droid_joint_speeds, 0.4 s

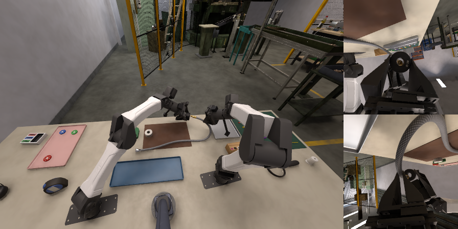R joints -24 -15 134 32 43 -58, 356 -325 915, 61 53 -59, -70 71 -8, 10. L joints 46 60 37 42 43 -66, 424 -223 913, -22 -83 -51, 81 -45 38, 50. Camera -81 -17 1468, 69 -15 -71, -21 -98 0

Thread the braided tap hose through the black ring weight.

[0.03, -0.02, 0.05, -0.07, 0.02, 0.04, 1.00, 0.00, 0.00, 0.00, 0.00, 0.00, 0.00, 0.47]
